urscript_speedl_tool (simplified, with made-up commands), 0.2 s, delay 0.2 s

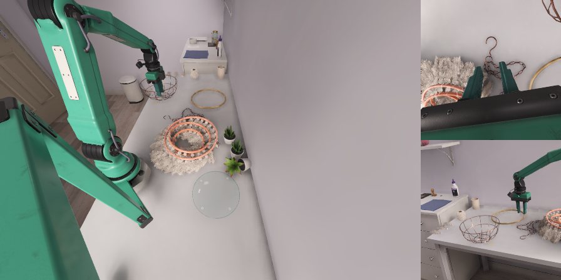R -279 401 726, 0 100 0, 13 0 99, 31. Camera 585, 0 74 67, 100 0 0

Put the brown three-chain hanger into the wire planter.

speedl(in_tool([-0.025, 0.002, 0.203, 0.00, 0.00, 0.56]), a=5)
rq_move(184)
